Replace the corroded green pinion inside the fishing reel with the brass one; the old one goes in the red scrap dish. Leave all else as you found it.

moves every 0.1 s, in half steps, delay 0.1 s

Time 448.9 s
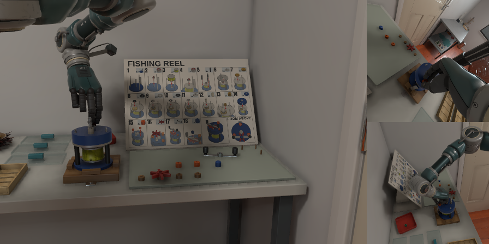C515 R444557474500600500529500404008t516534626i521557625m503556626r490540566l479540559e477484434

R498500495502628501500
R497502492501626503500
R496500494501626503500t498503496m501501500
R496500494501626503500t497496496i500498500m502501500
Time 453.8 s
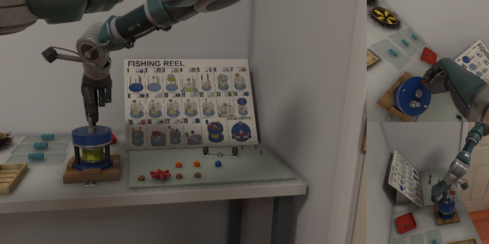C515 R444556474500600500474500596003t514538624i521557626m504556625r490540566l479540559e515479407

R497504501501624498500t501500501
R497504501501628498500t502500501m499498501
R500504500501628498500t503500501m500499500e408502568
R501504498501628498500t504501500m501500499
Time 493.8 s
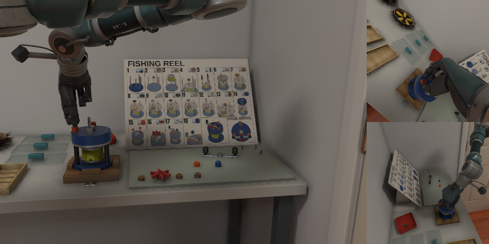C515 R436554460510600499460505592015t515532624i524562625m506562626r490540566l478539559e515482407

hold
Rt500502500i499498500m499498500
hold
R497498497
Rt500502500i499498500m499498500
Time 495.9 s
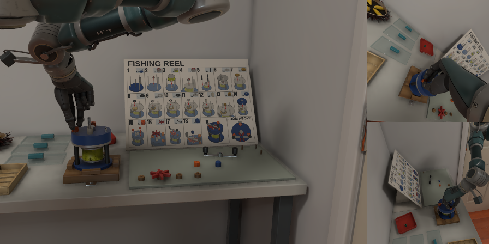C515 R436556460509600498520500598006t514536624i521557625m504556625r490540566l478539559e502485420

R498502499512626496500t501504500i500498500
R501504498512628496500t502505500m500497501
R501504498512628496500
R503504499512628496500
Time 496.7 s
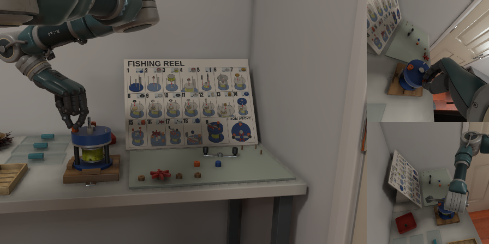C515 R436557460509600499592491462006t515536623i521557625m504557624r490540566l478539559e475489434

R501500496513626499500t501504499i499501501m500499500
R500500494513626499500t500502503i500499501m500495502
R498500495513626499500t499500504i501496500m499490500
R498502495513628501500t500501504m499490500
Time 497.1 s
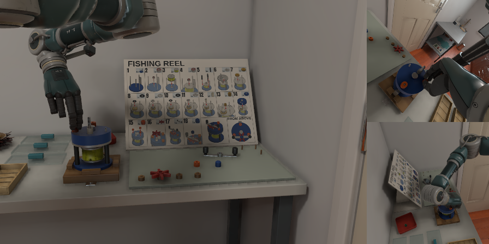C515 R437557460510599499529497404005t516538623i520559626m504557626r490540566l478539559e481493432

R500504496513628501500t499498503i501495498m500490499
R500506496511628500500t498498501i500495497m501494498
R501506496512626498500t498501499m501498497
R501504496513626499500t497497498i499499499m502506499
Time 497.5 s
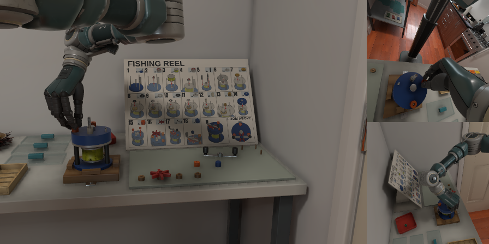C515 R436556459510600499445504417005t515533627i522554624m504551626r490540566l478539559e498495423

R501504496513628499500
R500502496513626501500t501506497i499504502m500503500
R499502497511608500500i499505503
R498502499511590500500t501505499i499505503m498497499
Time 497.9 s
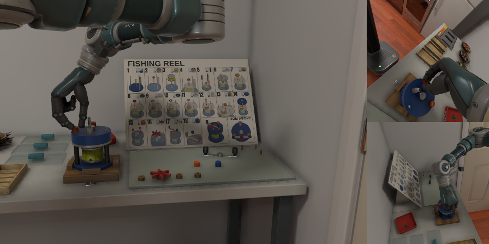C515 R437556459510599498401510488008t514534625i521555625m504558626r490540566l478539559e514493409

R496502499509578499500t501504499i500505502m499494498
R497500497506558500500t501505500i501501500m500491498
R495498496504532501500t501506500i501499499m501492498
R497492497502502501500t501507499
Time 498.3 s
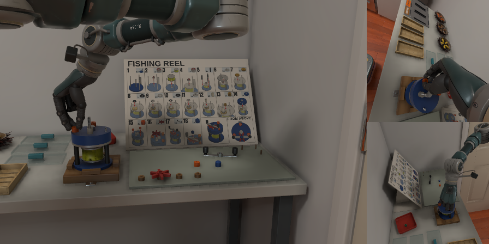C515 R437557459510599498407510535007t515536625i521561627m503555626r490540566l478539559e518491404

R498484495498478499500t501507498m502495497
R497482497494450500500t501507497m503497497
R497488497493426501500t499496500m501505500
R498496499490408503500m499506502
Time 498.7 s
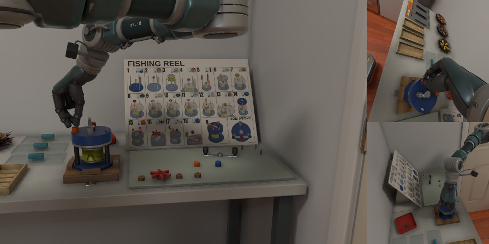C515 R437554459510599498403511521000t516542623i521559626m505551623r490540566l478539559e517491406

R500500500488394502500m499503502
R500498500488380502500
R498498499488374502500e404448582
R498498499487372501500
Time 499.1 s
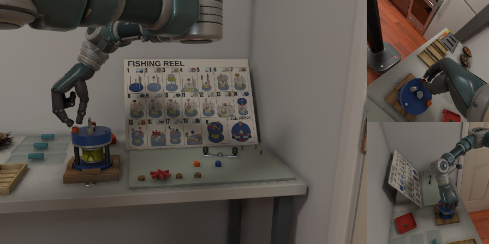C515 R437554459510600499413508452006t515537624i521559626m504556625r490540566l478539559e506494417

R501494503489370500500
R498498499487368499500
R500498500487372499500
R500498500487372499500
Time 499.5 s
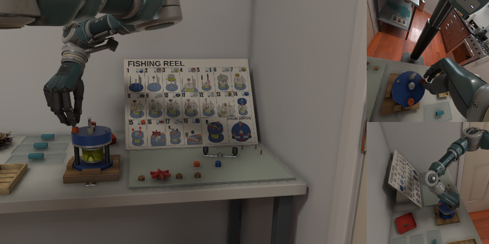C515 R436554460509600499495499400006t515537624i521560626m504555625r490540566l478539559e483487431

R500500500489372500500
R498500499489372500500
R498498499489372500500e448406507
R498498499489372500500
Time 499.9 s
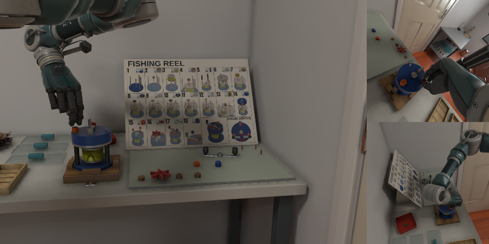C515 R436554460508600498574492433006t515537624i521560626m504555625r490540566l478539559e473481434

R500494500489372500500
R500502496487372501500
R501502498487372501500
R497500497487372501500
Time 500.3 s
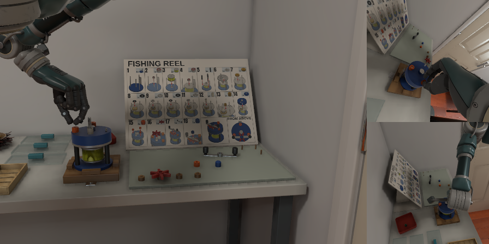C515 R436554460509600499598491517006t515537624i521560626m504555625r490540566l478539559e476469432

R496498494487372501500e576482466
R497498492487374501500e605506454
R500498494488374502500e631534436
R504498495488374504500
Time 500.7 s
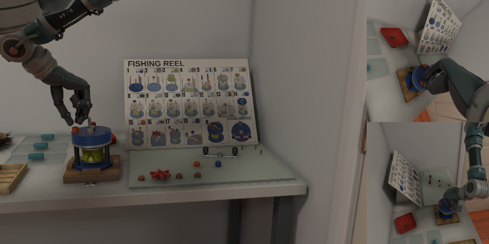C515 R436554459510599498548497588006t515537624i521560626m504555625r490540566l478539559e495469423

R507496499490380504500
R504494500490390503500
R502494501495420502500
R499496502497460503500
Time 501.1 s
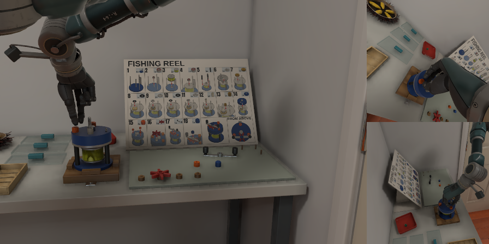C515 R438553459510599499469505595006t515537624i521560626m504555625r490540566l478539559e513471409

hold
hold
hold
hold
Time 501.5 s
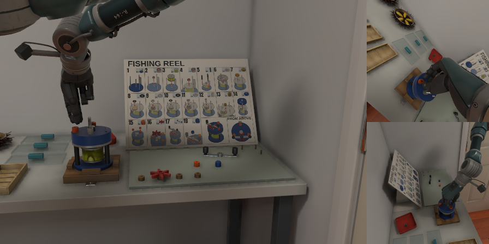C515 R437553460509600499460505591006t515537624i521560626m504555625r490540566l478539559e514472407

hold
R494508493
R489514489
R489518491e500520506
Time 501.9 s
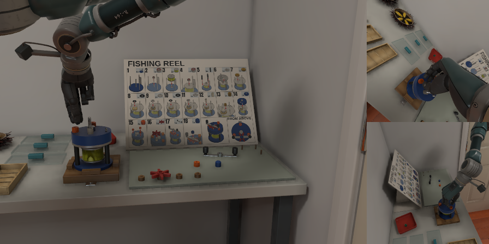C515 R437554459509600498460505592006t515537624i521560626m504555625r490540566l478539559e513472408

R493516495501504498500e502526505
R499512497503522499500e499532508
R500508496504546500500m499503502e488532519
R500508496507580499500m498505503e459526544
